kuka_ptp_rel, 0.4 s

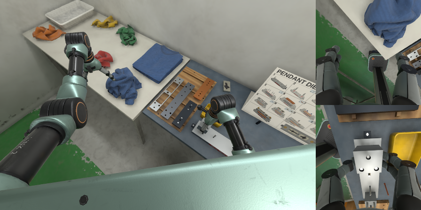R joints -10 16 111 16 -100 51, 368 -306 97, 1 -1 -100, 70 -72 1, 52, tips 0 -34 145, 12 35 146, -12 34 146. L joints 51 0 48 0 -99 90, 657 237 218, 0 0 -100, 0 -100 0, 126, tips 0 75 145, 12 -74 147, -12 -74 147. Torso joints 862. Base. Camera 122 -11 807, 50 -7 -87, -14 -99 0

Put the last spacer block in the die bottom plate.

R: PTP_REL {A1 -0.27, A2 -1.72, A3 -5.02, A4 -1.88, A5 4.99, A6 -1.83}
R: GRIP(36.8)
